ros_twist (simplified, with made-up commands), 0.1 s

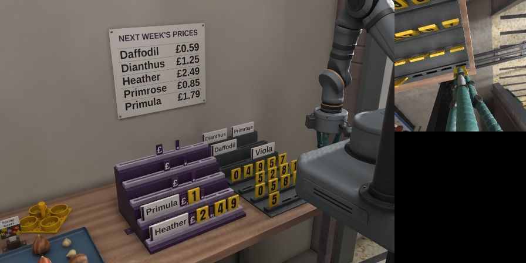R 342 -175 83, 1 0 -100, 50 -86 1, 11. Base. Camera -351 717 623, 80 -48 -36, -52 -86 -2

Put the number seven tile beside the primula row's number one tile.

twist: {linear: {x: 0.044, y: 0.216, z: 0.082}, angular: {x: 0.00, y: 0.00, z: 0.00}}
gripper: {position: 0.000}
cmd_vel: {linear: {x: 0.000, y: 0.000}, angular: {z: 0.00}}
